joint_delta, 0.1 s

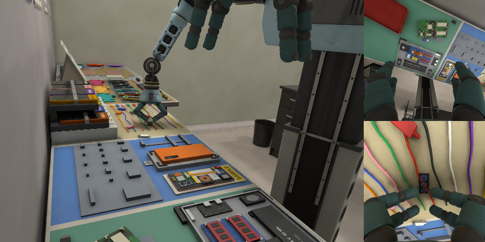R joints 78 113 -140 94 -67 28 -1, 129 -553 13, 11 13 -99, -77 64 0, 17, tips 19 -16 109, 19 16 109, -19 16 109, -19 -16 109. L joints 90 19 -77 93 -90 103 -16, 449 22 350, 0 0 -100, 0 -100 0, 112, tips 19 66 131, 19 -66 131, -19 -66 131, -19 66 131. Torso joints 809. Base. Camera 726 201 356, -68 -66 -32, -71 70 7

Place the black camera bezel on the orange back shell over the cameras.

R520485469485516487489501t500500500i500500500m500500500r500500500 B500500500
